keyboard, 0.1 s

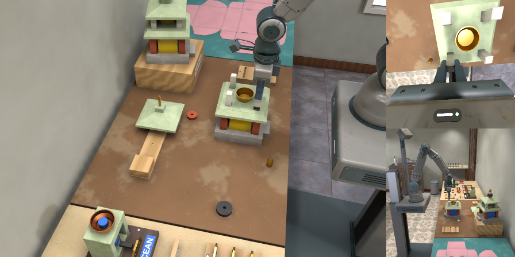R 195 677 801, 0 100 0, 22 0 98, 17. Base. Camera 873, 0 72 69, 100 0 0

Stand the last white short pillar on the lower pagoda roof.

> q1 x8
